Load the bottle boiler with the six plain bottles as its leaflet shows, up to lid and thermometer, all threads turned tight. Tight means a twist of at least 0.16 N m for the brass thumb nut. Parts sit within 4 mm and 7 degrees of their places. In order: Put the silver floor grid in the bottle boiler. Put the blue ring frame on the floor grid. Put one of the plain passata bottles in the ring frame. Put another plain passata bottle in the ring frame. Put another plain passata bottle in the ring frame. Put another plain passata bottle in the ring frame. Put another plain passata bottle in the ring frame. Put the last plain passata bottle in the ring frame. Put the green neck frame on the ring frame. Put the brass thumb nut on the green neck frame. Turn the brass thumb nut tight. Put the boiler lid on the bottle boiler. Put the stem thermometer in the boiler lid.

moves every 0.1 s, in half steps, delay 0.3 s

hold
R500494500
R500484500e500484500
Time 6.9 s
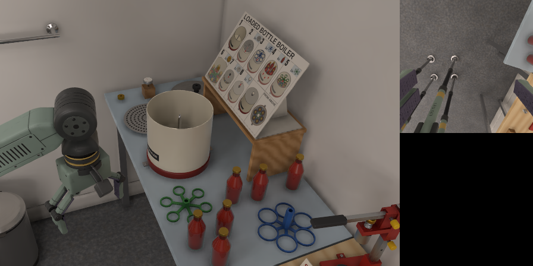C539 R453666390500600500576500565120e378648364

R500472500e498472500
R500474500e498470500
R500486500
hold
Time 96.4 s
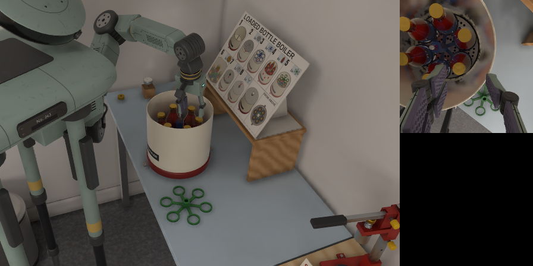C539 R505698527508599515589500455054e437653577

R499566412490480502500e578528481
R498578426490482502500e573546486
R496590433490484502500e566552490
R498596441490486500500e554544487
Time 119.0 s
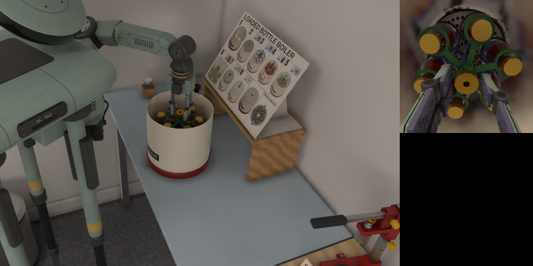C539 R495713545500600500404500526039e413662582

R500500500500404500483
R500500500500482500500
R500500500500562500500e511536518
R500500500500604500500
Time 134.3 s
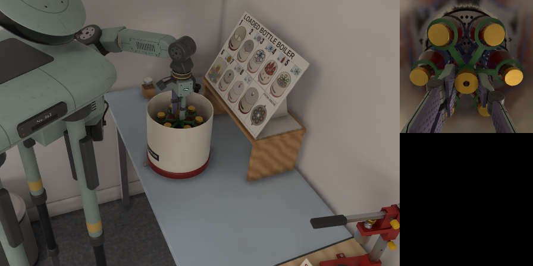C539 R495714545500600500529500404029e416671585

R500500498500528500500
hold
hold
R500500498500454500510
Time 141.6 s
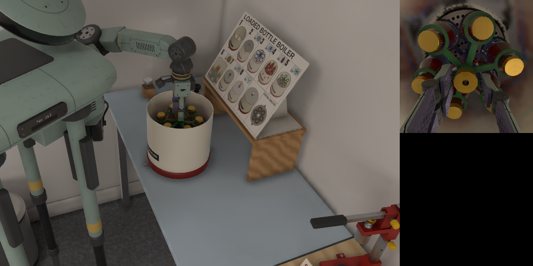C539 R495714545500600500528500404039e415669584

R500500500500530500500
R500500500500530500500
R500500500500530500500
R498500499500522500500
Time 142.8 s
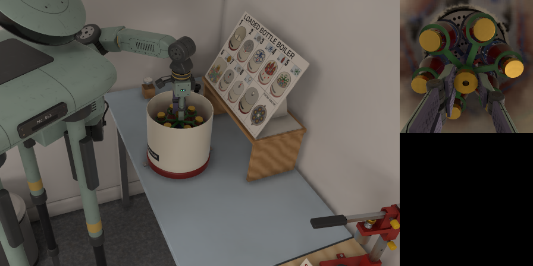C539 R495714545500600500521500402030e415670585

R500500500500530500500
R502500500500530500500
R502500500500526500500
R502500500500518498500
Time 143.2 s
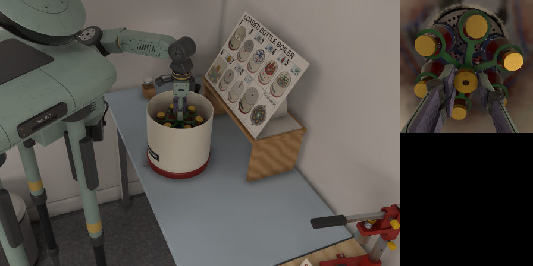C539 R495714545500600500507500400030e416673586

hold
hold
R500500500500500500500
hold
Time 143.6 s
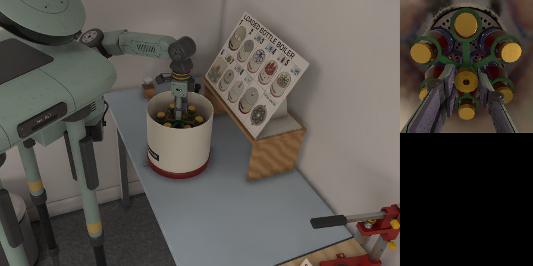C539 R495714546500600500486500401029e418675586

R500500500500500500504
hold
R500500500500500500510
R500500500500500500507
hold
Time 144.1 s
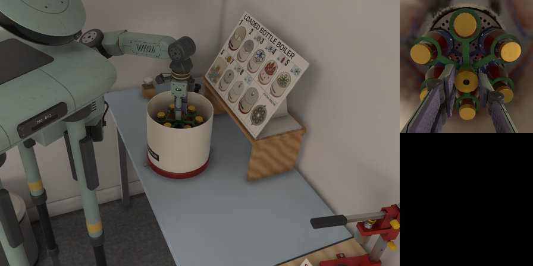C539 R495714546500600500486500401029e417675586

hold
R500500500500500500511
R502488500
R501470498
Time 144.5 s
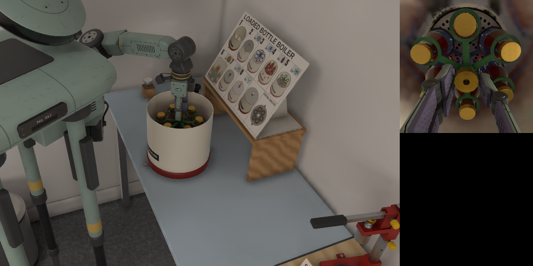C539 R495714546500600500486500401036e417675586

R502454501500498500500
R501446512500494500517
R500448543500484500500
R500458576500472500500
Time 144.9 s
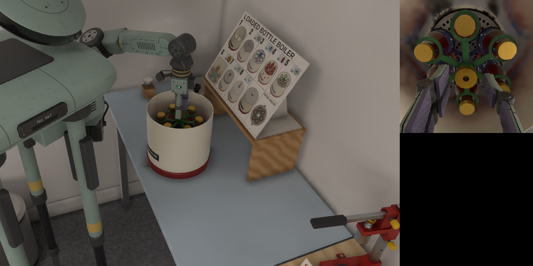C539 R495710545500600500486500401047e418674586

R498474601500464500500e465486492
R499488612500462500500e457472486
R499498614502462500500e463468484
R500502607502462500500e479482491
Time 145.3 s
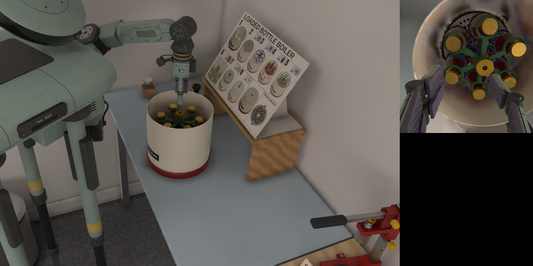C539 R495701554500600500497500400064e416670585

R500508607502460500500
R501514605502460500500
R500520601502460500500
R501524597502460500500
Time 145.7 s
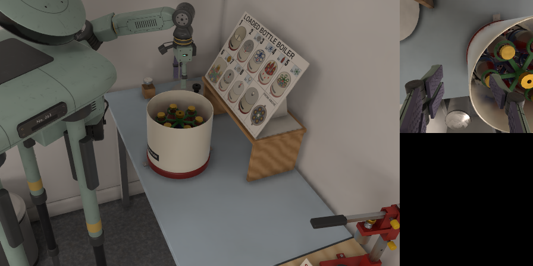C539 R495700580500600499528500404064e409665582

R503528594502462500500
R505532596502462500500
R509536595502460500500
R513538594502460500500
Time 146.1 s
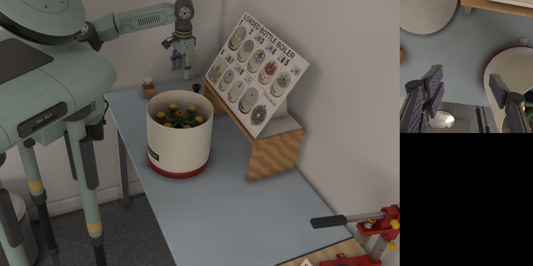C539 R495703599500600499552499415064e409667583

R523542591502462500500
R531548591502462501500
R540558589502462501500
R548564585504462499500
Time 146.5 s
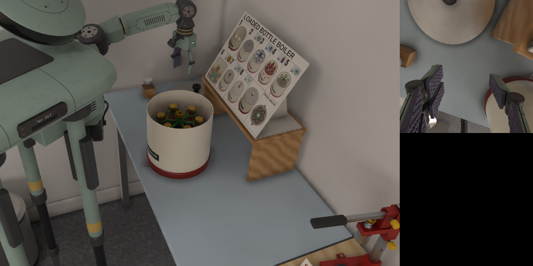C539 R496711621500600499576499435064e415670585

R547568575504466499500
R545572565504470499500
R534564545504478499500
R521550526502486500500
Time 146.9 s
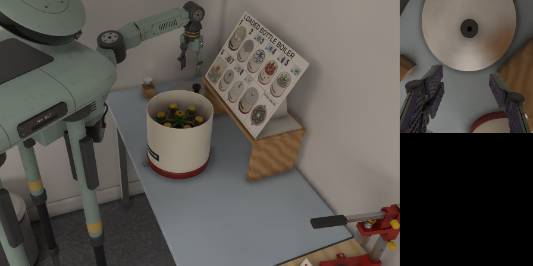C539 R504723640500600499591500459064e431676586

R511526510502494500500
hold
hold
hold
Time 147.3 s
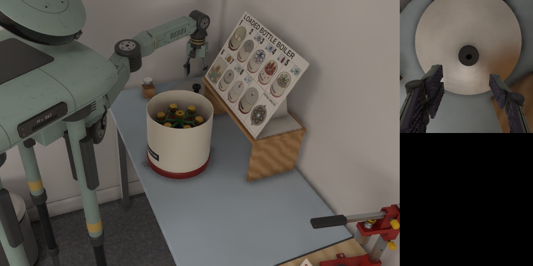C539 R510735648500600499596500473064e446683585

R503512503
R504526507
R507546513
R506560517500500500488
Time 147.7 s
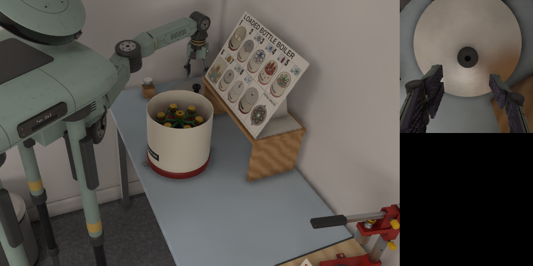C539 R510735648500600500596500472064e446683585

R507564513
R504556507
R503540503
R500528500502500500478
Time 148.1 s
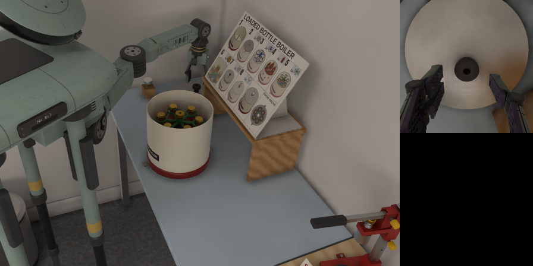C539 R511746651500600500596500472062e450688584

R500516500
hold
R500502500
hold
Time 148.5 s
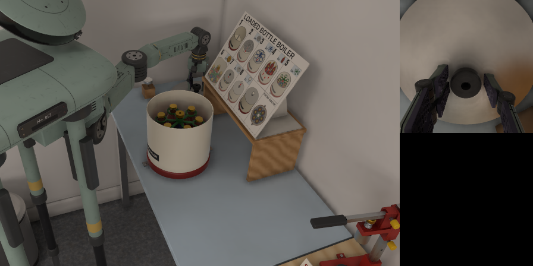C539 R512754651500600500596500472045e451693584

hold
R500488498
R495470497500498500500
R480440493500496500504
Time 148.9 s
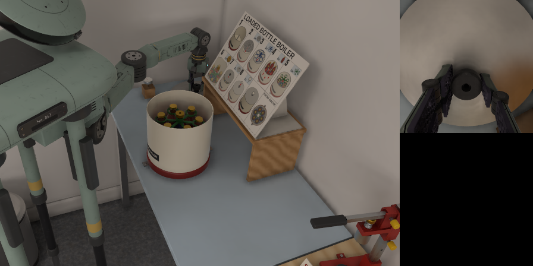C539 R512754651500600501596500472037e450693585

R462416487500496500500
R446408480500494500500
R436412475498492500504
R427414471498492500500
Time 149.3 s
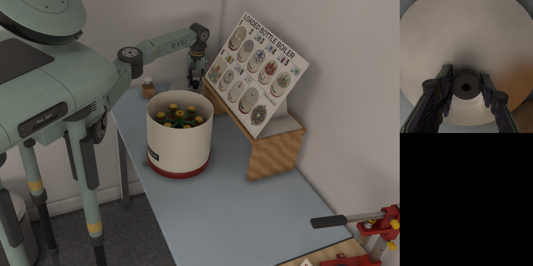C539 R509746650500600501597500474036e447690585

R426416469498494500500
R427422464498492500500
R428422458498492500500
R435422452498492500500
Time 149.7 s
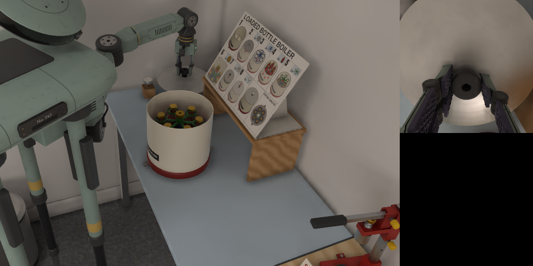C539 R495729645500600501598500479036e429680587

R445422444498490500500
R458424432498490500500
R469424423500490500500
R485428415500490500500
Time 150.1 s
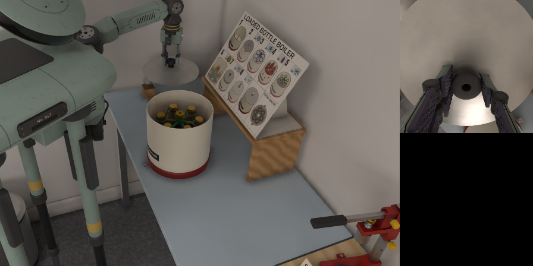C539 R481713636500600500599500485036e411671585

R500436407498490499500
R513446402498492500500
R518456399498492500500
R526468397498492500500e495466481
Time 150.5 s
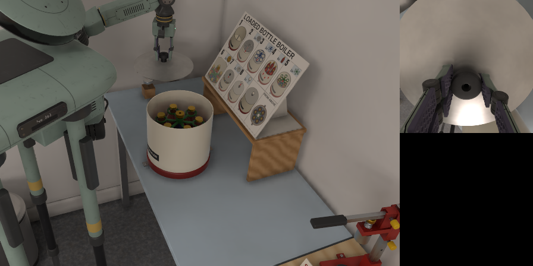C539 R476698619500600501600500493036e400663579

R528478396498490499500e500468482
R531486391498492499500e502472485
R530494389498492500500e512492499
R531498393498492500500e521506511
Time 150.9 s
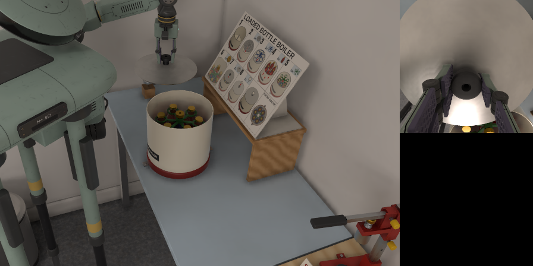C539 R480690598499600501600501499036e397656575

R533502393498494499500
R533504393500494498500e533498508
R531506391500494500500e543504514
R532510395498494500500e548502513
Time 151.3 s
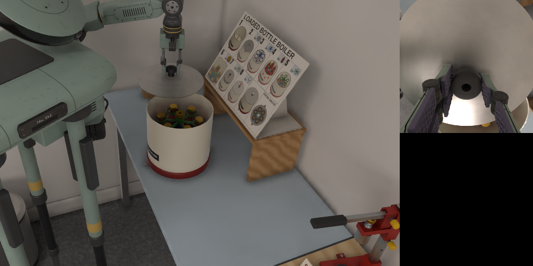C539 R486690576499600500600501506036e399653574

R530512404498494499500e554512518
R522510429e545512514
R513508453
R507504478498500500500
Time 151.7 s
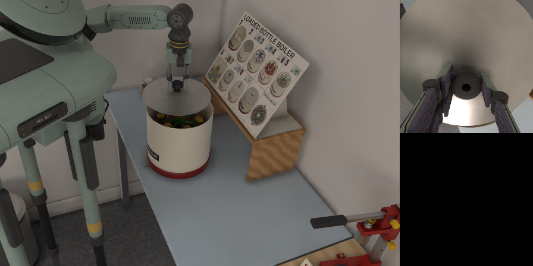C539 R493692554499600501599501510036e407652576

hold
hold
hold
R500504500
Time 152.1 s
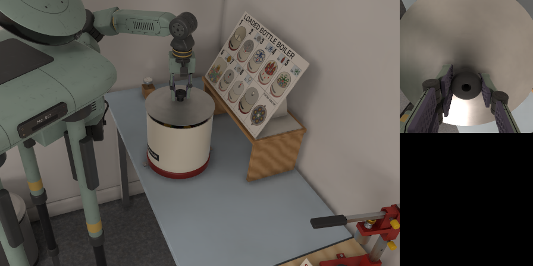C539 R495694545500600500599500511036e413653578

R500512500
R500516500
R500514500
R500510500
R500506500
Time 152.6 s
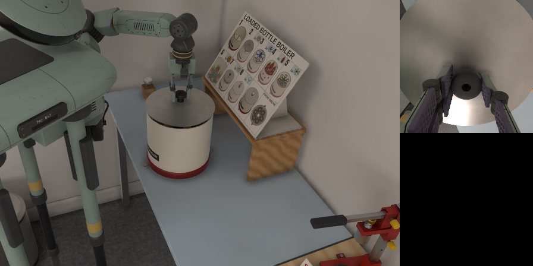C539 R495695545500600500599500511036e414654578

R500502500
hold
hold
R498500500502500500510
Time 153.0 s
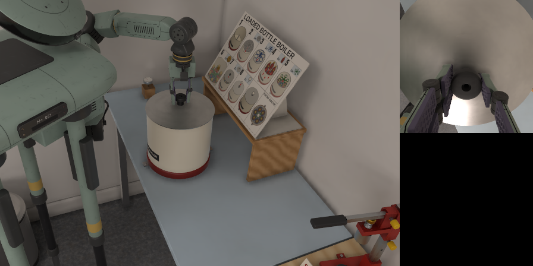C539 R495698545500600500599500511036e413655579

R498500500502500500509
hold
hold
R502494500498500500511
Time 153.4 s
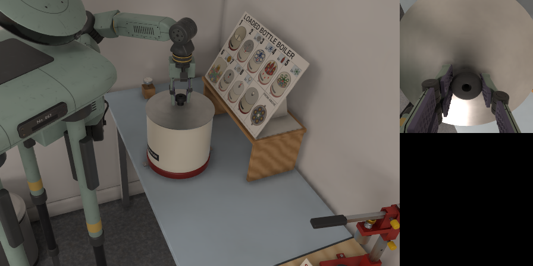C539 R495698545500600501599500511040e413655579

R500478500
R498462500
R497450505500498500500
R492456525500492500511
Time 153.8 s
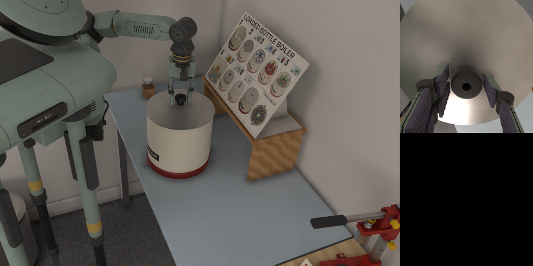C539 R495698545500600500599500511049e413655579

R482472554500486500500
R470496579500480502500
R465516593500478500500
R462528598502476500500
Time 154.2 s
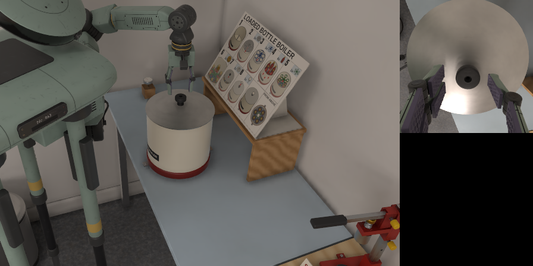C539 R494688549500600500599500515063e412652577

R464532595502476500500e450524498
R464536597500474502500
R464536597500474500500
R464538597502474500500
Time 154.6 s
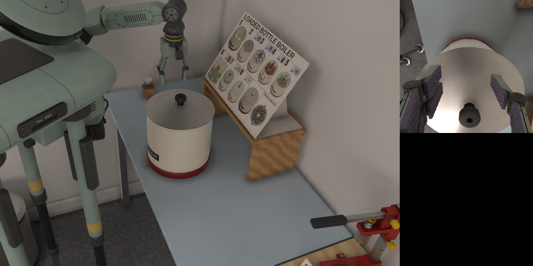C539 R486692568500600500595500531067e402657578

R464538597502472500500
R466538595502474501500
R466538595502474501500
R464538597502472500500
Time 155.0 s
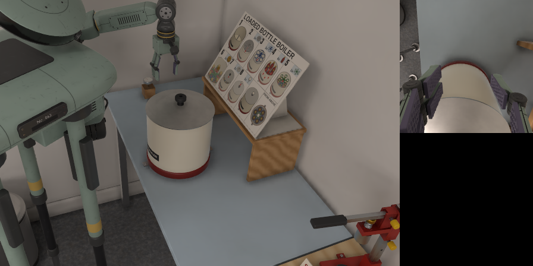C539 R479700589500600500587500549067e394663577

R464538597502474500500
R464540597502474500500
R466540597502476500500
R468540594502476500500
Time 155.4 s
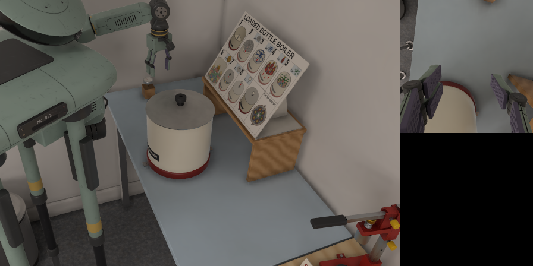C539 R471708609500600500576500565067e390668578

R467544593502476500500
R469550590502478500500
R474556579502482500500
R480556561502486501500
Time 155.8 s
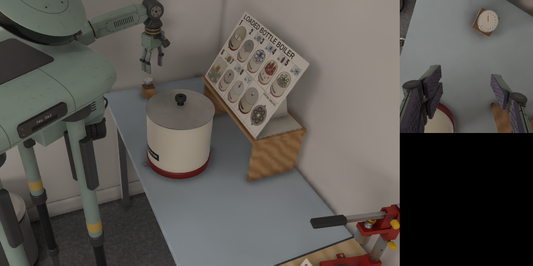C539 R463716630500600499563500578067e390673580

R490544535502490501500
R498526515502494500500
R501510504
hold
